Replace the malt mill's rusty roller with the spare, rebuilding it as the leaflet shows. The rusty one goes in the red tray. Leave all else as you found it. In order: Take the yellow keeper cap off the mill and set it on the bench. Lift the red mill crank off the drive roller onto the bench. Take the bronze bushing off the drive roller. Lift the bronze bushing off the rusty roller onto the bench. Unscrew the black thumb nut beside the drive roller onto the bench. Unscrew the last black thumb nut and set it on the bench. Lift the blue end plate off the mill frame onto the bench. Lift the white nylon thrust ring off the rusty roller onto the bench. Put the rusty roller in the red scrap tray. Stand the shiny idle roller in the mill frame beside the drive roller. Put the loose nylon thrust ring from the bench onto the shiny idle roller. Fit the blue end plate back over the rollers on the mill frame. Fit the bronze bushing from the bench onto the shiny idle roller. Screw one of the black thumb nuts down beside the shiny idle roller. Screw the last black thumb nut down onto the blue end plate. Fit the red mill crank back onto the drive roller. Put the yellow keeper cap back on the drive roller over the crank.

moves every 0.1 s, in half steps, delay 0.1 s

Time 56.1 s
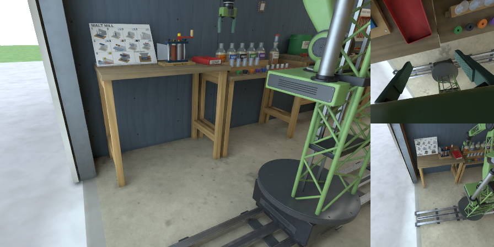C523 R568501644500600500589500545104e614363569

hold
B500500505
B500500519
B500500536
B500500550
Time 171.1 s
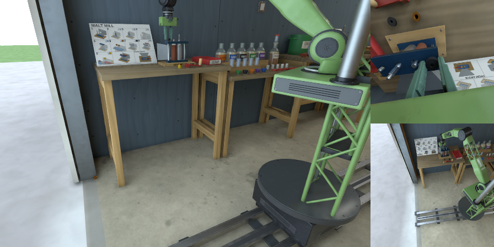C523 R469516638500600500418500443027e551400575

hold
hold
R500498500500500500510
R500498500500500500506
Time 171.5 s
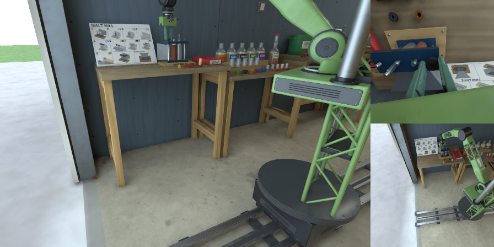C523 R469516638500600500420500440027e551400575

hold
hold
R500500500500510500500
R500500500500540500500
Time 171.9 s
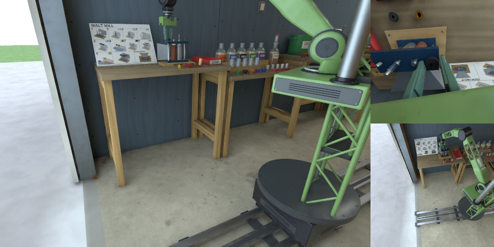C523 R469516638500600500420500440033e551400575

R500502500500568500500
R500502500500578500500
R500500500500580500500
R500500500500580500500
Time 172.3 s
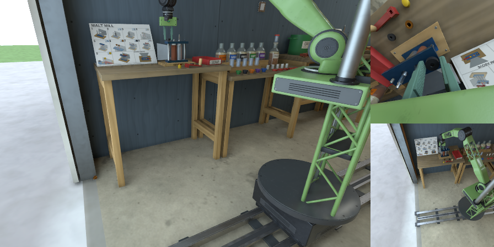C523 R469516638500600500401500487033e551400575

R500500500500578500500
R500500500499578499500
R500500500500578500500
R500500500500578500500
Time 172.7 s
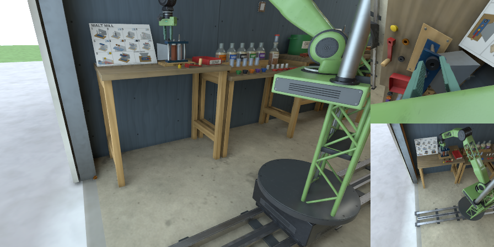C523 R469516638500600500411500546033e550400575

R500498500500580500500
R500500500500580500500
R500500500500578500500
R500500500500578500500
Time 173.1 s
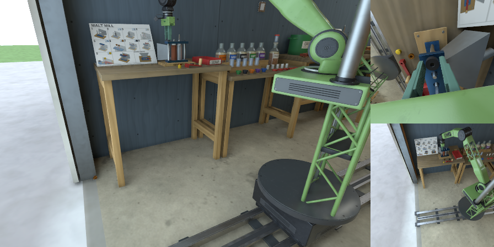C523 R469516638500600500454500589033e550400575

R500500500500578500500
R500500500499580501500
R500500500499580501500
R501500501500578500500
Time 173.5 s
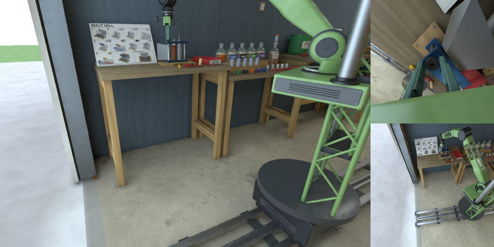C523 R469516638500600500513500599033e550400575

R500500500500578500500
R500500500500578500500
R500500500500578500500
R500500500500580500500
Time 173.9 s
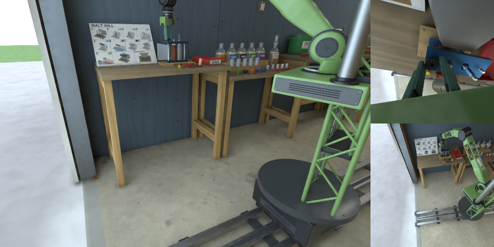C523 R469516639500600500567500574033e551400575

R500500500500580500500
R500500500500578500500
R500500500500578500500
R500500500499578501500
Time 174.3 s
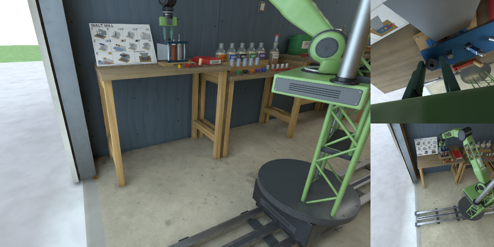C523 R469516639500600500597500522033e550400575

R500500500499580501500
R500500500500580500500
R500500500500578500500
R500500500500578500500
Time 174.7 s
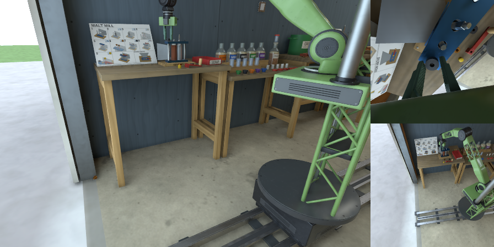C523 R469516639500600500593500462033e551400575

R500500500500578500500
R499500499500578500500
R500500500500580500500
R500500500500580500500
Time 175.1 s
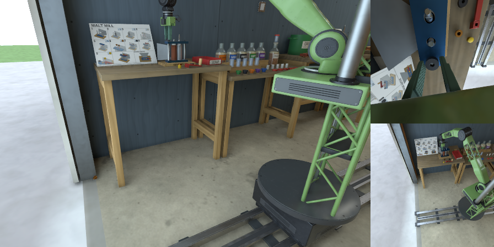C523 R469516638500600500555500416033e550400575

R500500500500578500500
R500500500500578500500
R500500500500578500500
R500500500500580500500
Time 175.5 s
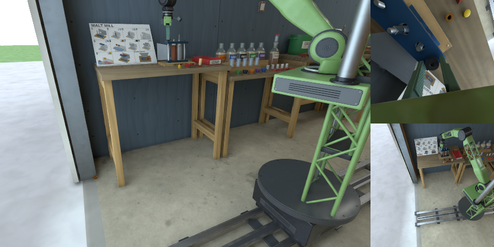C523 R469516638500600500497500400033e550400575

R500500500500564500500
R500500500500532500500
R500500500
hold
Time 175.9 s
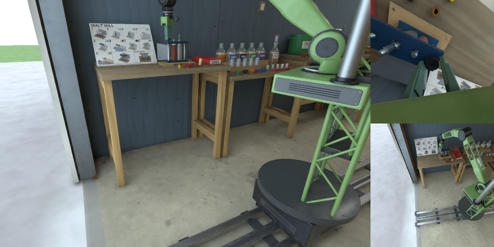C523 R469516638500600500460500408033e550400575

hold
R500500500500498500467
hold
hold
hold
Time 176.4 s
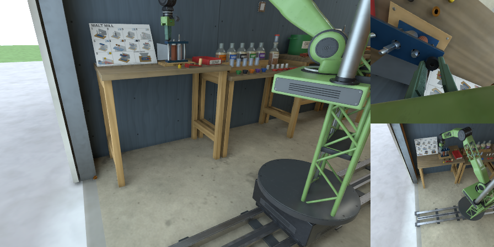C523 R469516639500600500461500408028e550400575

hold
hold
R500500500500486500500
R500500500500454500500
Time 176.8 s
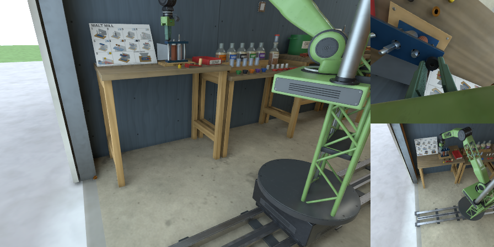C523 R469516639500600500461500408027e550400575

R500498500500430500500
R500498500500422500500
R500498500500420500500
R500498500500420500500
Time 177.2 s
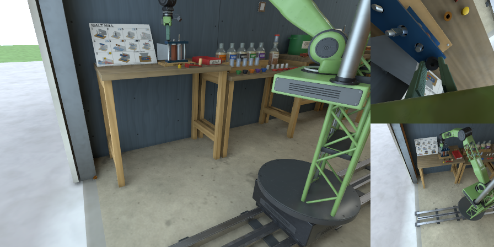C523 R469516639500600500506500400027e550400575

R500498500500420500500
R500498500500422500500
R500498500500422500500
R500498500500420500500
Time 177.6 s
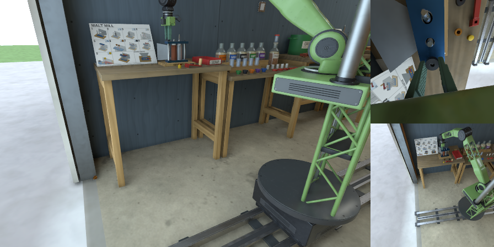C523 R469516639500600500563500422027e550400575

R500498500500420500500
R500498500500422500500
R500498500500422500500
R500498500500420500500
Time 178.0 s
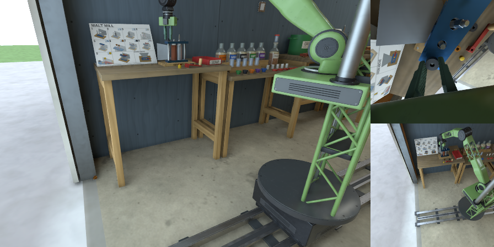C523 R469516639500600500596500472027e550400575

R500498500500420500500
R500498500500422500500
R500498500500422500500
R500498500500420500500
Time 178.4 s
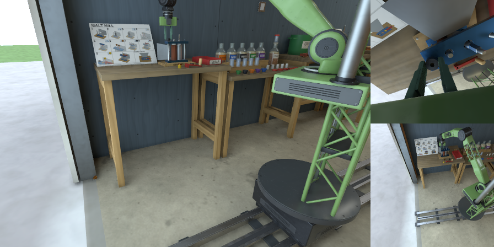C523 R469516639500600500595500532027e550400575

R500498500500420500500
R500498500500422500500
R500498500500422500500
R500498500500420500500
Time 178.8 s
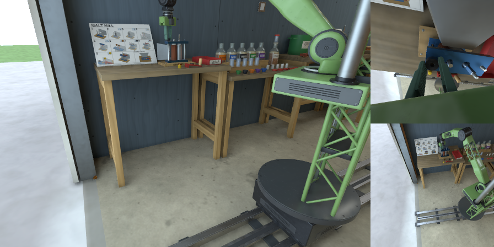C523 R469516639500600500559500581027e550401575

R500498500500420500500
R500498500500422500500
R500498500500422500500
R500498500500420500500
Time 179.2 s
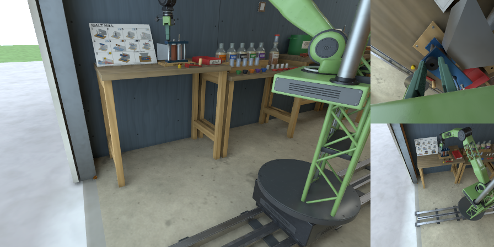C523 R469516638500600500502500600027e550401575

R500498500500420500500
R500498500500420500500
R500498500500422500500
R500498500500422500500
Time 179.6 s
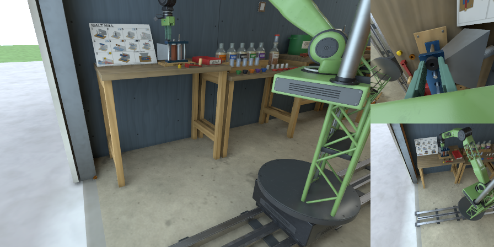C523 R469516638501600500444500583027e550401575

R500498500500420500500
R500498500500420500500
R500498500500422500500
R500498500500422500500
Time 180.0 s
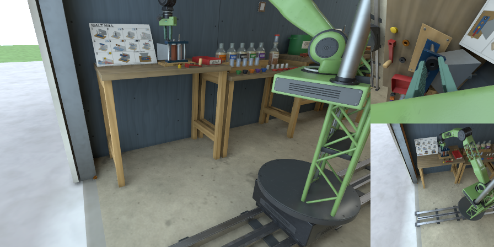C523 R469516638501600500407501536027e550401575

R500498500500420500500
R500498500500420500500
R500498500500422500500
R500498500500422500500
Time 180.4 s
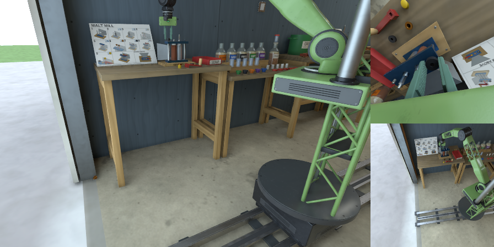C523 R469516638501600500403501476027e550400575

R500500500500442500500
R500500500500474500500
hold
hold
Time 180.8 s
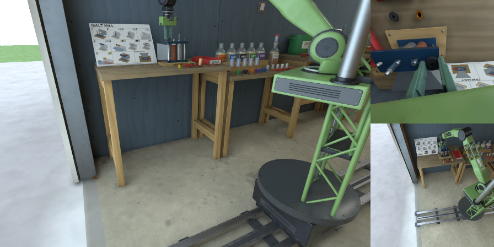C523 R469516639500600500421500439027e550400575

hold
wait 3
R500502500500500500510
R500502500500500500506
hold
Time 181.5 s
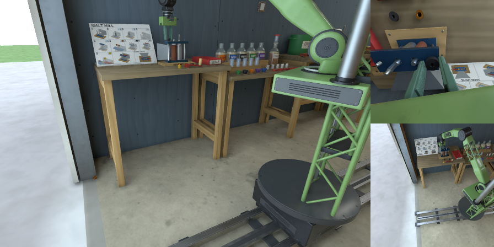C523 R469516638500600500421500439035e550400575

hold
R500498500500508500500
R500500500500538500500
R500500500500566500500
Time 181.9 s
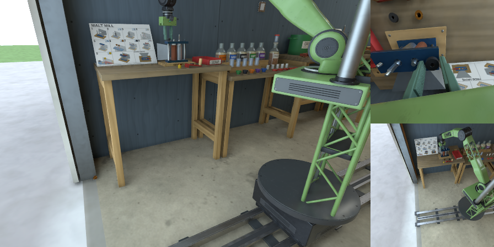C523 R469516639500600500417500444033e550400575

R500500500500576500500
R500500500500578500500
R500500500500580500500
R500500500500580500500
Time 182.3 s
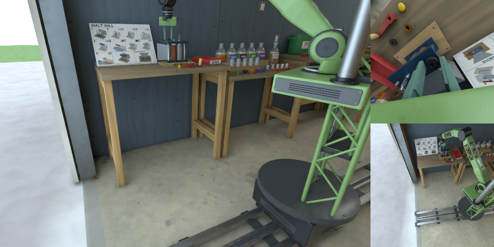C523 R469516638500600500400500499033e550401575

R500500500500578500500
R500500500500578500500
R500500500500580500500
R500500500500580500500
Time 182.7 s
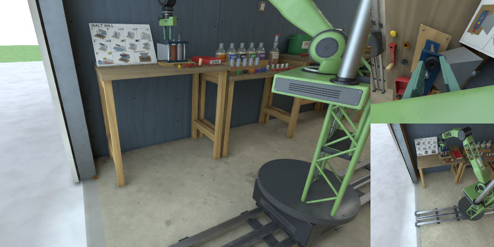C523 R469516638500600500418500557033e550401575

R500500500500578500500
R500500500500578500500
R500500500500578500500
R500500500500578500500
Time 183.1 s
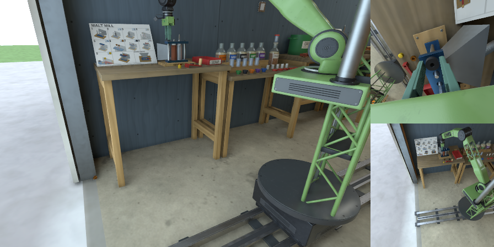C523 R469516638500600500465500594033e550401575

R500500500500580500500
R500500500500580500500
R500500500500578500500
R500500500500578500500
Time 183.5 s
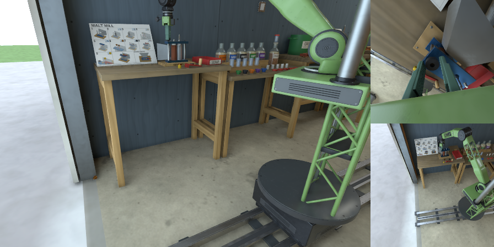C523 R469516638500600500525500597033e550401575

R500500500500580500500
R500500500500580500500
R500500500500578500500
R500500500500578500500
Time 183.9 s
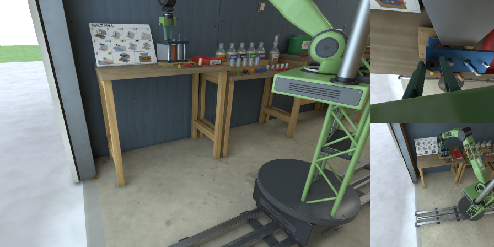C523 R469516638500600500576500565033e550401575

R500500500500578500500
R500500500500578500500
R500500500500580500500
R500500500500580500500
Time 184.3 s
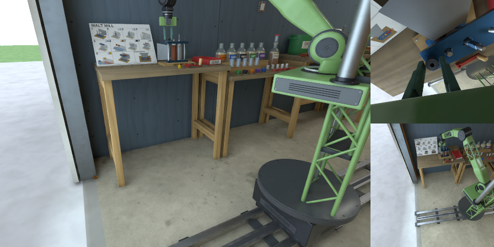C523 R469516638500600500600500510033e550401575

R500500500500578500500
R500500500501578501500
R500500500501580501500
R500500500500580500500
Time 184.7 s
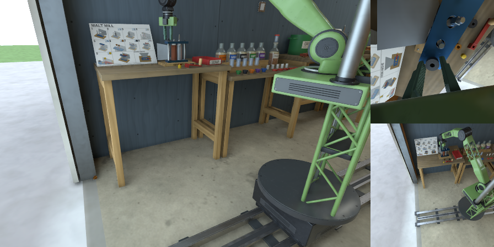C523 R469516639500600500587500451033e550400575

R500500500500578500500
R500500500500578500500
R500498500500578500500
R500502500499578501500
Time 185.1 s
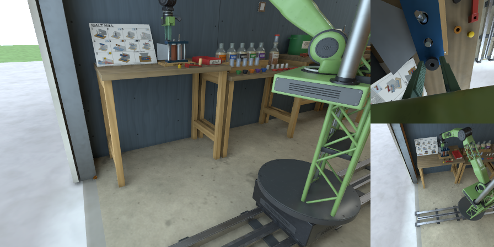C523 R469516638500600500543500410033e550400575

R501500499499580501500
R500498500500580500500
R500500500500578500500
R500502500500566500500
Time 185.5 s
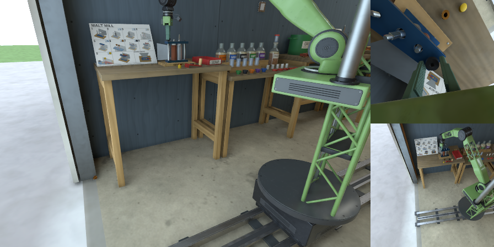C523 R469516638500600500483500401033e551400575

R501500501500536500500
hold
hold
hold
R499500499500500500467
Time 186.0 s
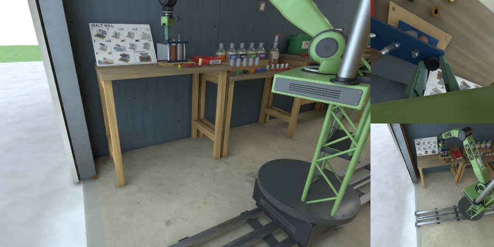C523 R469516639500600500461500408033e551400575

hold
R500500500
hold
hold
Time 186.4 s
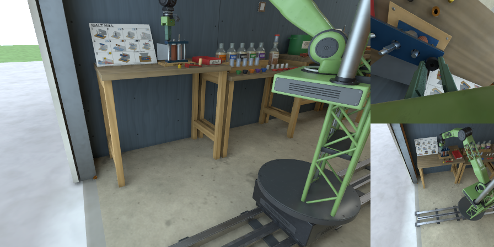C523 R469516638500600500461500408027e551400575

hold
R500500500500486500500
R500498500500454500500
R500496500500430500500
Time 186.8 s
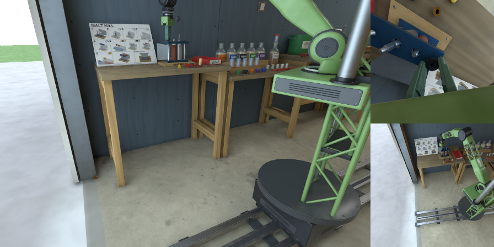C523 R469516638500600500470500405027e551400575

R500496500500422500500
R500496500501420499500
R500496500501418499500
R500496500500418500500
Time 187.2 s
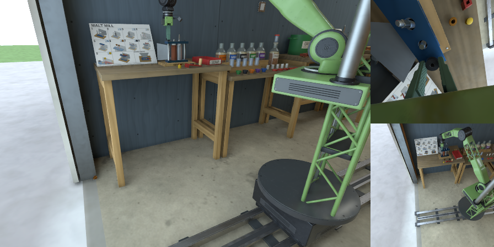C523 R469516639500600500529500404027e551400575

R500496500500420500500
R500496500501420501500
R500496500501420501500
R500496500500420500500
